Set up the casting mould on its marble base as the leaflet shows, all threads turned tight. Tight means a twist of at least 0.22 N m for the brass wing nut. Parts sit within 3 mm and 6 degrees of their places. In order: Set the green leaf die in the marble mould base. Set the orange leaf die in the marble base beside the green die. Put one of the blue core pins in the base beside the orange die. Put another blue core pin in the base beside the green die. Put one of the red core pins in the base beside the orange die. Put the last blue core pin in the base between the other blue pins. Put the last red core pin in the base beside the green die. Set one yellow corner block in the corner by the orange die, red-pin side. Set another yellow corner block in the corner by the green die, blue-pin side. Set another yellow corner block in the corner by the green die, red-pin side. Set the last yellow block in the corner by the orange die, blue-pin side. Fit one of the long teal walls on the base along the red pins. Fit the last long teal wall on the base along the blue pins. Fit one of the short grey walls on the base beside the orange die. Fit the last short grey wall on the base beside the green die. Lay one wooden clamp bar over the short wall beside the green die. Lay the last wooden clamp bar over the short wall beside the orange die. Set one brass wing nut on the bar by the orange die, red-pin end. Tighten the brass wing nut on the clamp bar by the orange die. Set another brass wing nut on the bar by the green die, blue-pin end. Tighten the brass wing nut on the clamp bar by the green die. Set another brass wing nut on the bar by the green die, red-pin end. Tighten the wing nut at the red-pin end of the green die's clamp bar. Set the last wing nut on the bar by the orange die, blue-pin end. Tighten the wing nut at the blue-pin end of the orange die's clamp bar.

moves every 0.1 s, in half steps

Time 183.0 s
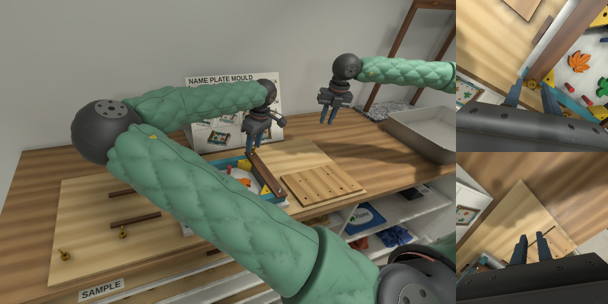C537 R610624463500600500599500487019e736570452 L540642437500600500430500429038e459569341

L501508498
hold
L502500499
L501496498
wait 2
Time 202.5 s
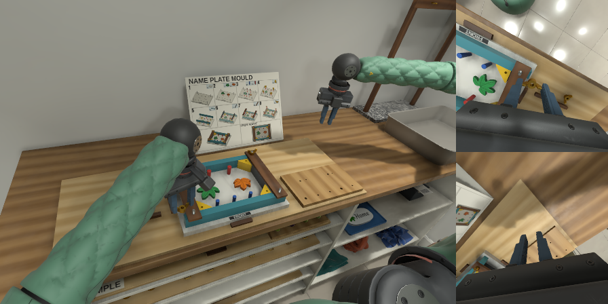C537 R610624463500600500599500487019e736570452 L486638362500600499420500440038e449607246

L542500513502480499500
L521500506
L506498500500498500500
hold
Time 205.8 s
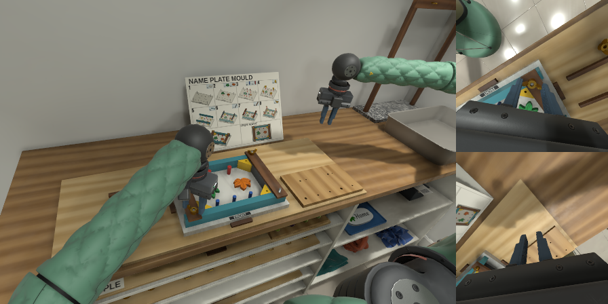C537 R610624463500600500599500487019e736570452 L494643364500600500411500546038e448606248

L504496499500606500510
L504496499500566500508
L504496499500524500500
L502496499500504500500
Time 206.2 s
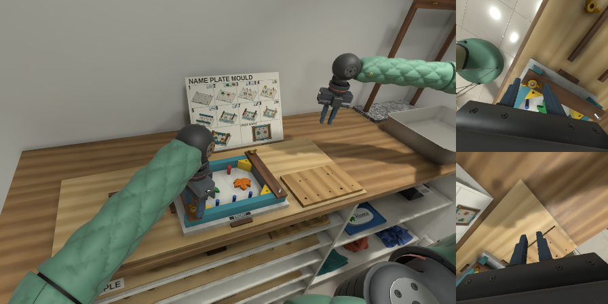C537 R610624463500600500599500487019e736570452 L494643364500600500436500577046e448606249

L504498501
L516498510
L528498520
L526498519
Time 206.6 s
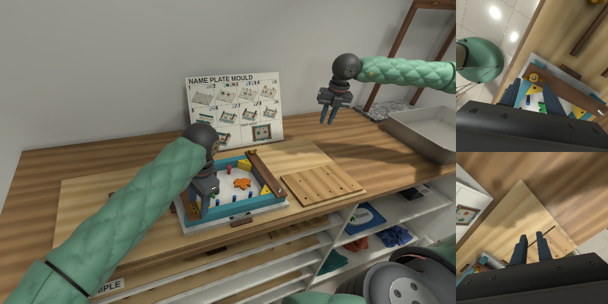C537 R610624463500600500599500487019e736570452 L497643367500600500437500577046e446605253

L516496510
L508496502
hold
L502496499500500500460
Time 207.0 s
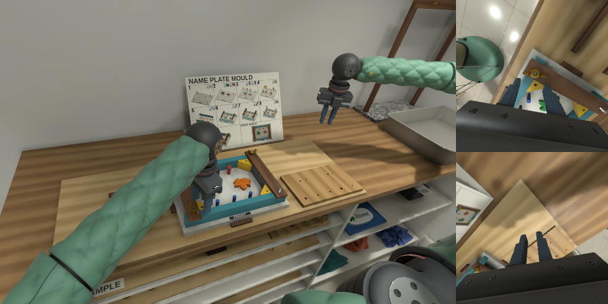C537 R610624463500600500599500487019e736570452 L498643368500600500437500577046e446605255

L502496499500500500460
L502496499500500500460
hold
hold
hold
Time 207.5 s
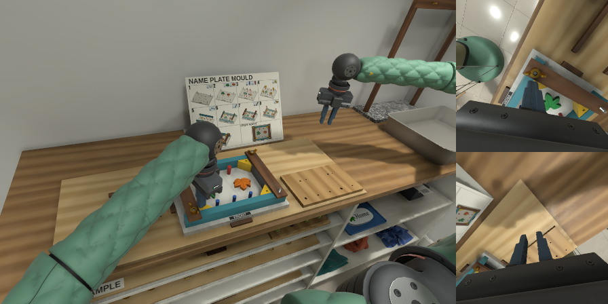C537 R610624463500600500599500487019e736570452 L498643368500600500437500577000e446605255

L503498495499498502500
L509498475499492502500
L510496455500488500500
L489496447502486501500
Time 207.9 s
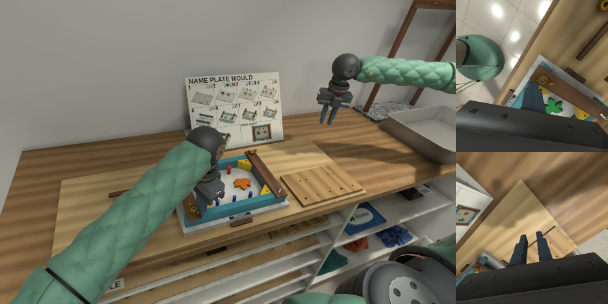C537 R610624464500600500599500487019e736570452 L499643363500600500433500574000e447606250

L466496458500484500500
L450498485500484500500
L446498515500484500500
L463498540500484500500
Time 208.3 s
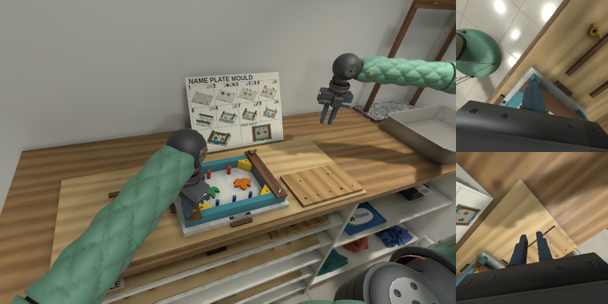C537 R610624463500600500599500487019e736571452 L489643361501600500424500564000e450607242

L486498554499484502500
L519498553499484502500
Re493502502 L544496538499484502500e482480568
L558496509500484500500
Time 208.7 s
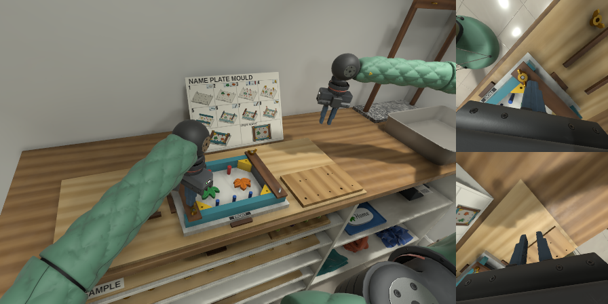C537 R610624464500600500599500487019e736570452 L492644370500600500417500556000e446605253

L562494485502482501500
L544494460502482501500
L517498443500484500500
L486498444500484500500
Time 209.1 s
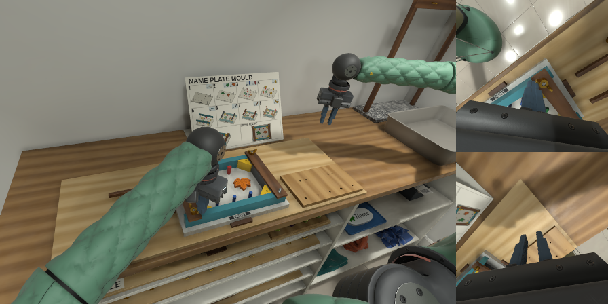C537 R610624463500600500599500487019e736570452 L499643362499600501410499544000e447606250

L461498459498484499500
L447498488498484499500
L448498517500484500500
L466496543500484500500
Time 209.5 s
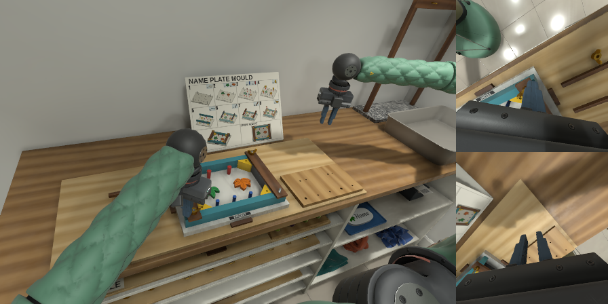C537 R610624463500600500599500487019e736570452 L489643361500600500406500533000e450608243

L489496555500484500500
L522496551499484502500
L544496537501484502500
L558496507502484501500
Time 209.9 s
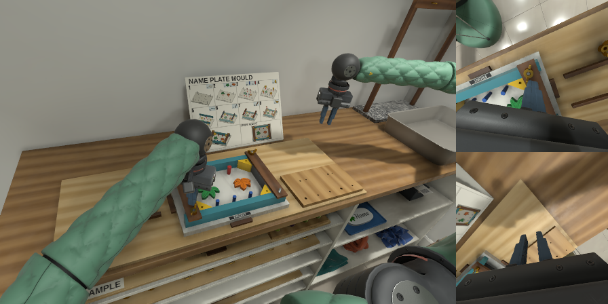C537 R610624464500600500599500487019e736570452 L492643370500600500403500523000e446605254

L557498480500484500500
L538498456500484500500
L513496443501484498500
L481496445501484498500
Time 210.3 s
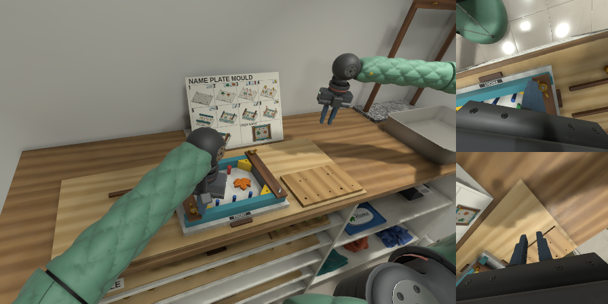C537 R610624463500600500599500487019e736570452 L499643362500600500400500510000e447606250

L459498460500484500500
L447498490500484500500
L448498517498484499500
L468498543498484501500
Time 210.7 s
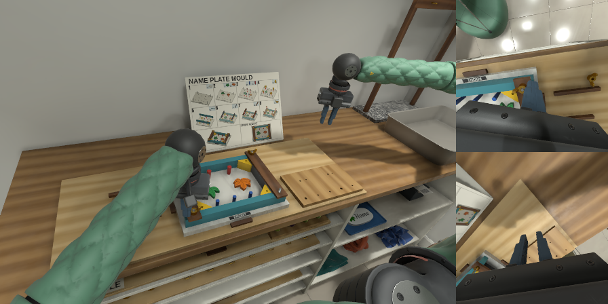C537 R610624463500600500599500487019e736570452 L488644361501600500400501498000e450608242

L493498556499484502500
L523496552501484502500
L545496535502484501500
L559496505502484501500
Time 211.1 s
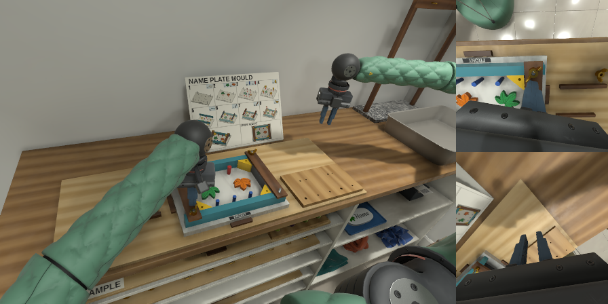C537 R610624464500600500599500487019e736570452 L492644370500600500401500487000e446605254

L556496478500484500500
L537496454500484500500
L511496443500486500500
L481498447500484500500
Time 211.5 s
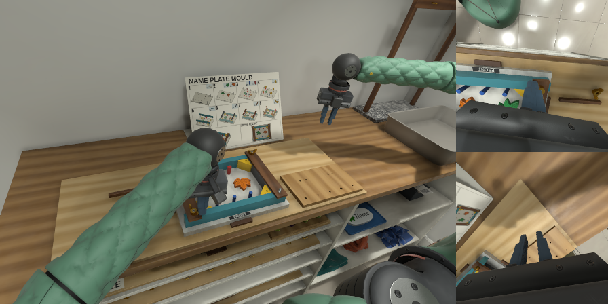C537 R610624463500600500599500487019e736570452 L499644361500600500403500474000e447606249

L456498463500484500500
L446498494500484500500
L449498520500484500500
L472498542500484500500
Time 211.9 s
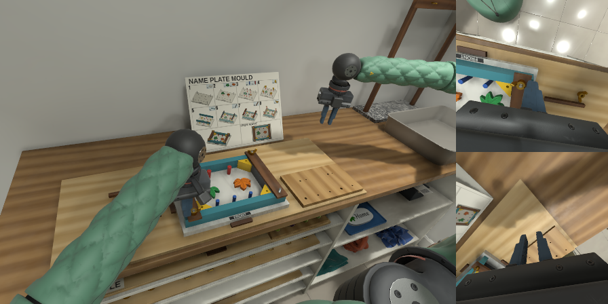C537 R610624463500600500599500487019e736570452 L488644362500600500407501463000e450608242

L497498551500486500500
L505496536499492502500
L505496512499496502500
hold
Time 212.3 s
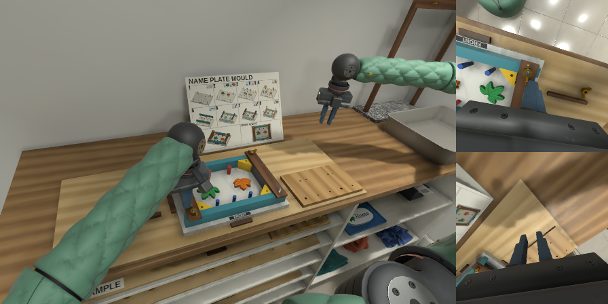C537 R610624464500600500599500487019e736570452 L488644368500600500410500457000e447606250

hold
hold
hold
L503488497500504500500
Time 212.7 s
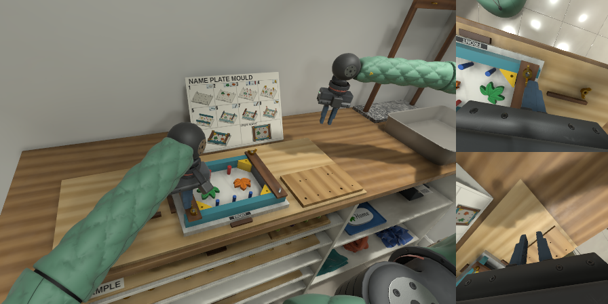C537 R610624463500600500599500487019e736570452 L489644367500600500409500458000e447606250

L506480491500510500529
L516482488500528500500
L522488489500544500500
L523494490500534500500
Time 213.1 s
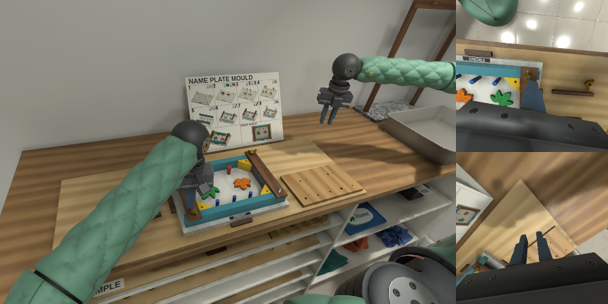C537 R610624463500600500599500487019e736570452 L491641365500600500402500479000e447606249

L523500492
L514510493
L507518498
L502522499
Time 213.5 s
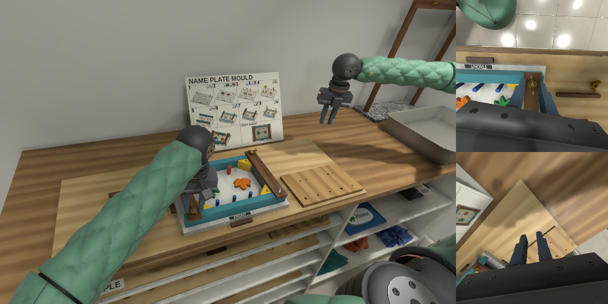C537 R610624463500600500599500487019e736570452 L494644364500600500402500481029e448606249

L500518500500500500473
L502508499
hold
hold
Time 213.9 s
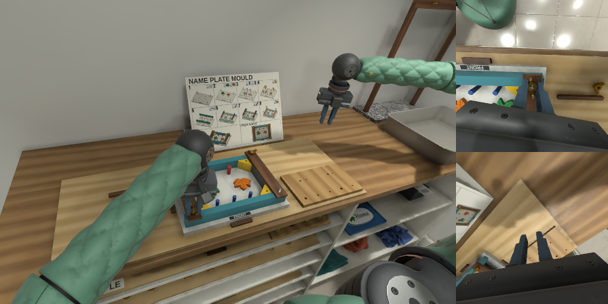C537 R610624463500600500599500487019e736570452 L494647364500600500402500481017e448607248

L502496499502508501500
L502496499502544501500
L502496499500584500500
L502496499500604500500
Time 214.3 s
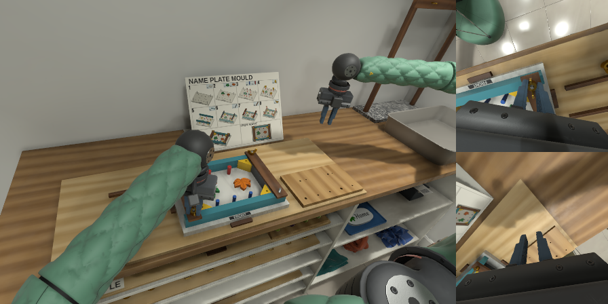C537 R610624463500600500599500487019e736570452 L494647364500600500401500514017e448607248

L502496499500608500500
L502496499500610500500
L502496499500608500500
L502496499500608500500
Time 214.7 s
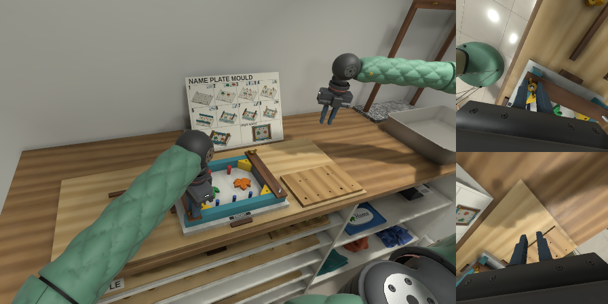C537 R610624463500600500599500487019e736570452 L494647364500600500450500586017e448607248

L502496499500610500500
L502496499499608502500
L502496499499604502500
L502496499500564500500
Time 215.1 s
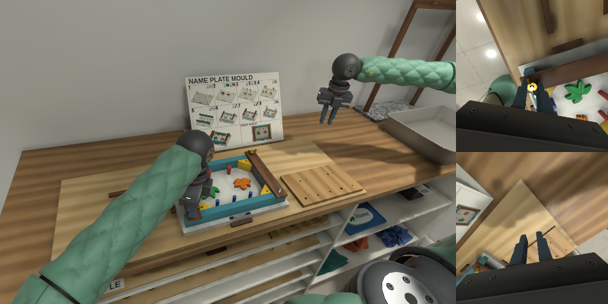C537 R610624463500600500599500487019e736570452 L494647364500600500521500598018e448607248

L502496499500524500500
hold
hold
L502496499500504500513
hold
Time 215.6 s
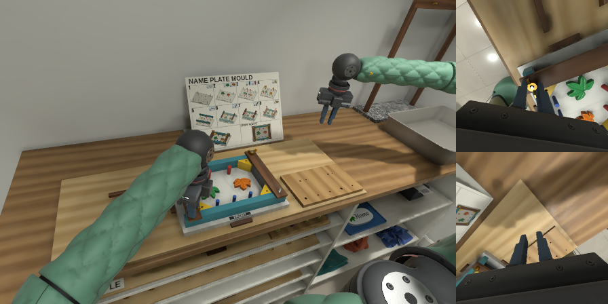C537 R610624463500600500599500487019e736570452 L494647364500600500525500597018e448607248

hold
hold
L502494501500500500522
L500480500
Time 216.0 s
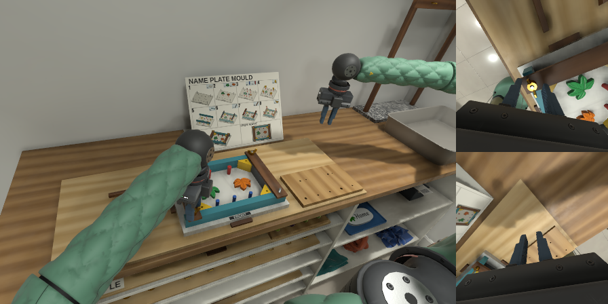C537 R610624463500600500599500487019e736570452 L494646365500600500526500597052e448607248

L495464497500498500500
L477456492500492500500
L457456489500486500500
L434474484500478500500
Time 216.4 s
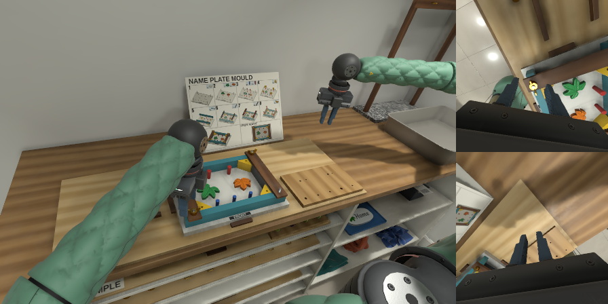C537 R610624463500600500599500487019e736570452 L488638363500600500520500598053e448606246

L414496479500470500500
L411514476500470500500
L411524476499470502500
L413530479499470502500
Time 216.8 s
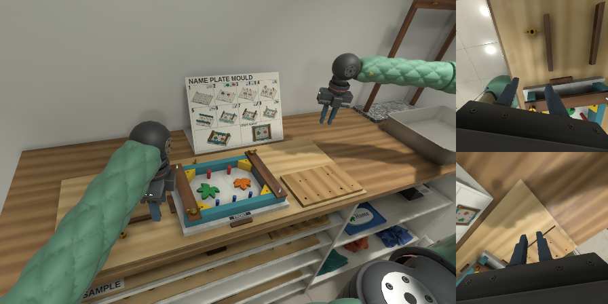C537 R610624463500600500599500487019e736570452 L469641359501600500498500600053e452607236

L414532481501470502500
L420530481501472502500e507506481
L428526481499476502500e503508488
L446518486500482500500
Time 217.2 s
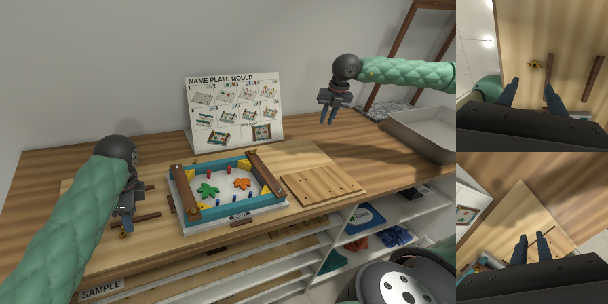C537 R610624463500600500599500487019e736571452 L452648355500600500478500598053e455607229

L465510491500488500500
L485504496
hold
L502496499
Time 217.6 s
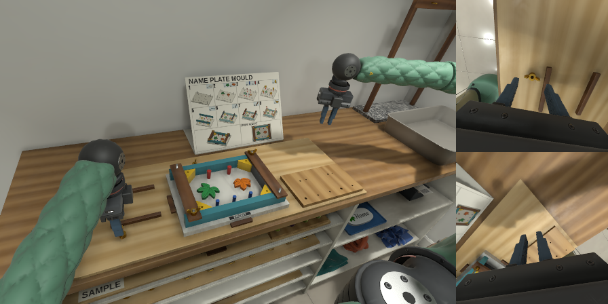C537 R610624463500600500599500487019e736571452 L446650354501600500473500596053e455607228

hold
hold
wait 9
L502516501
L502536501501500502500
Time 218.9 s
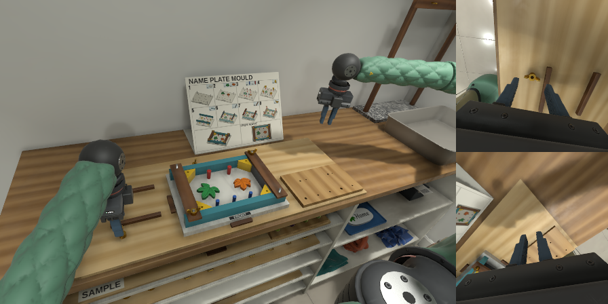C537 R610624463500600500599500487019e736570452 L446650354500600500473500596053e456607228

L500540500
L502534499
L502520499
hold
